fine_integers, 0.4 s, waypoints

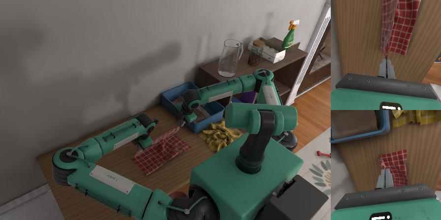R 552 -186 154, 24 1 -97, -97 0 -24, 2. L 550 86 153, 23 0 -97, -97 1 -23, 2. Base. Camera -177 554 1158, 57 -49 -66, -62 -78 4
55231,-18562,15406,-20914,20876,-2512,165,55010,8643,15251,-20893,21054,-2516,174,0,0,0

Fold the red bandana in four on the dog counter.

53685,-18071,21819,-21533,21477,-1472,363,53481,9234,21708,-21480,21672,-1327,264,-3,-47,-3
